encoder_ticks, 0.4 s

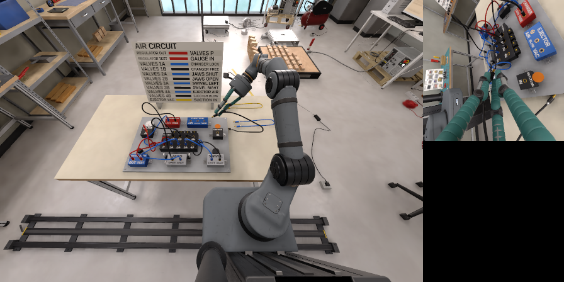R joints 37 -41 55 56 2 122 33, 539 135 219, -44 65 -62, 90 35 -27, 15. Torso joints 771. Base. Head 0 57. Camera 10 168 759, 54 0 -84, 0 -100 0
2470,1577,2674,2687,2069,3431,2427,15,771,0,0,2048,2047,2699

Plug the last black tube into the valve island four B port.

2425,1516,2596,2734,2066,3296,2736,0,771,0,0,2048,2046,2699
